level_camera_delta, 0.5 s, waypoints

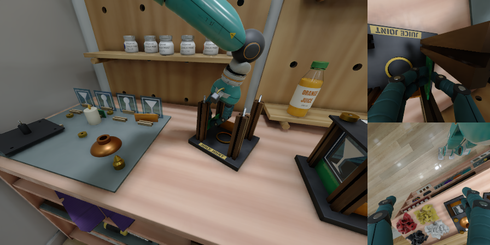R 345 -67 -206, 0 100 0, -71 0 71, 126, tips 0 -75 146, 12 74 147, -12 74 147. L 100 243 409, -22 96 19, -72 -29 63, 1, tips 0 10 146, 12 -8 147, -12 -9 147. Base. Head 45 32. Camera 319, 0 53 85, 100 0 0

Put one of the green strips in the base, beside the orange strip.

R500500500 L500521500500500500499t500495498i500503499m500503499 B500500500 E499500
